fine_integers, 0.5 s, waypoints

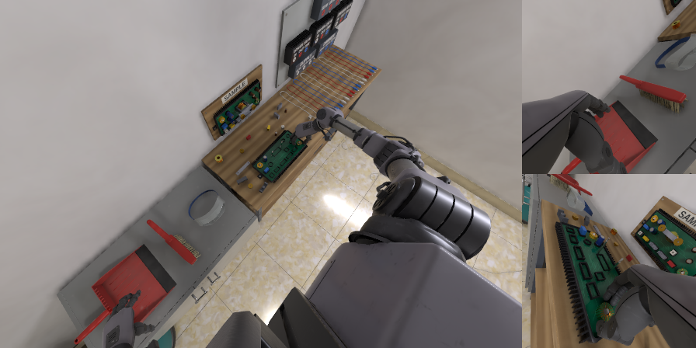R 374 -554 850, 2 0 -100, 77 64 2, 34, tips 15 22 124, 23 71 126, 5 71 125, -12 41 62, -27 38 56. L 345 373 974, 6 7 -100, -98 17 -4, 96, tips 15 12 123, 26 -105 124, 5 -106 125, -16 -106 122, -40 -102 103. Base. Camera 197 -42 1666, 24 -27 -93, -75 -66 0
37376,-55379,84955,13179,28278,149,3374,1480,2233,12406,2266,7147,12582,500,7067,12514,-1151,4136,6204,-2723,3821,5648,34485,37282,97449,-19717,23313,238,9600,1504,1199,12309,2592,-10543,12443,500,-10620,12530,-1612,-10636,12167,-3972,-10203,10318,0,0,0

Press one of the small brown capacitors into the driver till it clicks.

43111,-64256,87659,20879,23442,2,3326,1473,2209,12412,2230,7159,12579,500,7009,12507,-1157,4077,6514,-2730,3748,5959,34483,37279,97450,-19718,23314,237,9600,1500,1196,12309,2592,-10541,12444,500,-10618,12530,-1612,-10636,12167,-3972,-10202,10319,0,3,0
